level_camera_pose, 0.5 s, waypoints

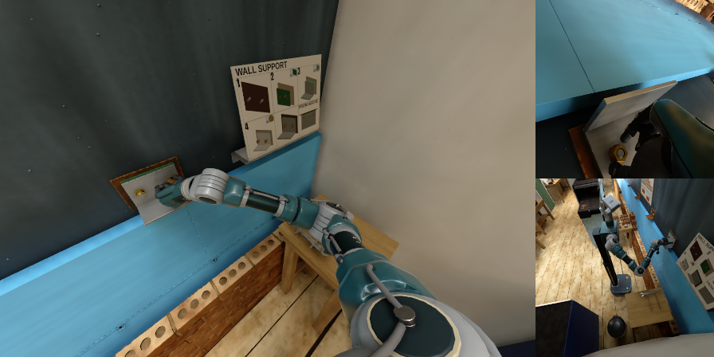R -306 389 436, -59 6 81, -63 60 -50, 15, tips 15 25 124, 15 68 125, 6 43 70, -10 40 62, -21 39 57. Base. Head -32 40. Camera 1541, 0 65 76, 100 0 0
R423597359441506581437560450015t500500500i500500500m500500500r500500500l500500500 B500500500 E500500

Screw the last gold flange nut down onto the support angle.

R424597359441507580518598504016t501500500m500500504r500500504l500500503
